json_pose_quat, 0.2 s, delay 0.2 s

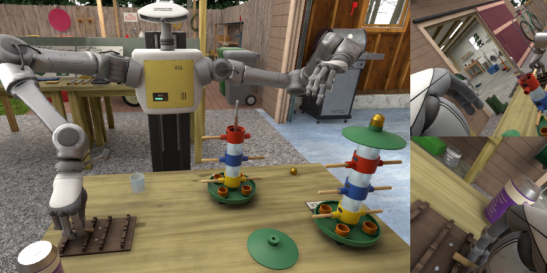R 701 -282 30, 0 0 -100, 100 -7 0, 4, tips 17 40 134, 25 60 135, 7 60 135, -11 43 69. L 552 434 312, 29 -40 -87, -51 70 -50, 66, tips 12 -10 134, 25 -92 136, 7 -92 135, -11 -44 72. Base. Camera 1238 -66 513, -89 19 -41, 20 98 1
{"right": {"position": [0.701, -0.282, 0.030], "rotation": [0.001, 0.732, 0.682, 0.003], "gripper": 0.004, "thumb": [0.017, 0.040, 0.134], "index": [0.025, 0.060, 0.135], "middle": [0.007, 0.060, 0.135], "ring": [-0.011, 0.043, 0.069]}, "left": {"position": [0.552, 0.434, 0.312], "rotation": [0.080, -0.299, 0.919, -0.246], "gripper": 0.066, "thumb": [0.012, -0.010, 0.134], "index": [0.025, -0.092, 0.136], "middle": [0.007, -0.092, 0.135], "ring": [-0.011, -0.044, 0.072]}, "base": [0.000, 0.000, 0.000]}

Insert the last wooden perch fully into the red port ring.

{"right": {"position": [0.688, -0.256, 0.068], "gripper": 0.000, "thumb": [0.019, 0.059, 0.127], "index": [0.023, 0.049, 0.131], "middle": [0.006, 0.051, 0.130], "ring": [-0.011, 0.043, 0.064]}, "left": {"position": [0.552, 0.434, 0.313], "ring": [-0.011, -0.044, 0.071]}}
